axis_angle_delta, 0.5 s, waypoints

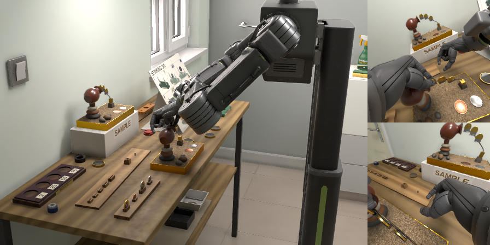R 501 -67 85, -4 60 -80, 100 6 0, 14, tips 13 20 104, 13 58 105, 5 36 62, -8 34 55, -18 33 50. L 432 -7 141, 4 -35 -94, -100 3 -5, 0, tips 13 -33 105, 14 -43 105, 6 -38 53, -8 -35 47, -18 -35 43. Base. Camera 53 1550 721, 20 -92 -34, -98 -21 0

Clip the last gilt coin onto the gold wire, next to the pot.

right position: 0.0 0.0 0.0; gripper: 1.4; thumb: 0.0 0.0 -0.1; index: 0.0 0.0 0.0; middle: 0.0 0.0 0.0; ring: 0.0 0.0 0.0; little: 0.0 0.0 -0.1
left position: 0.0 -0.2 -0.4; thumb: 0.4 -1.9 -0.8; index: 0.2 1.1 -0.5; middle: 0.0 0.0 0.0; ring: 0.0 -0.1 0.0; little: 0.0 0.0 0.0
base: 0.0 0.0 0.0
